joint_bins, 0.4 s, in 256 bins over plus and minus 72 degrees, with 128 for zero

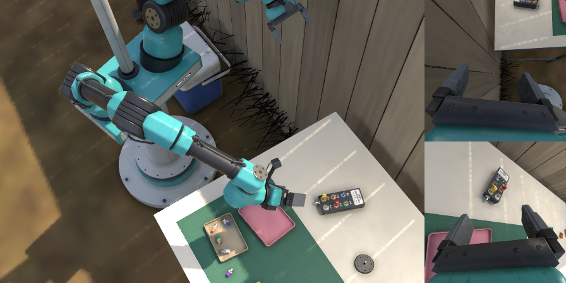R joints -8 54 70 46 26 43, 822 -52 128, 53 63 -57, 76 -4 65, 94. L joints -1 -2 132 -66 14 -159, 523 331 336, 68 -4 -73, -40 -85 -33, 94. Camera 1122 -541 1585, -37 29 -88, 74 67 -10

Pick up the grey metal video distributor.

126 147 99 129 135 195 255 128 128 128 128 128 128 255
